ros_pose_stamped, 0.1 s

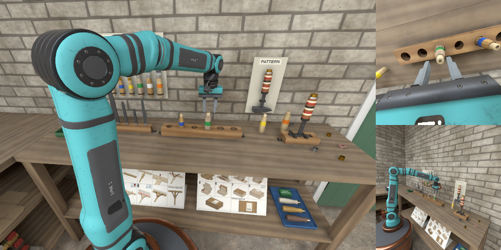R 416 -483 152, 0 0 -100, 39 92 0, 40. Camera -296 -140 507, 83 -26 -49, -31 -95 -1
pose: {position: {x: 0.4158, y: -0.4826, z: 0.1518}, orientation: {x: -0.201, y: -0.980, z: 0.002, w: 0.001}}
gripper: {position: 0.0403}

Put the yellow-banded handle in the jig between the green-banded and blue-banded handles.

pose: {position: {x: 0.4036, y: -0.5347, z: 0.1700}, orientation: {x: -0.135, y: -0.991, z: 0.001, w: 0.002}}
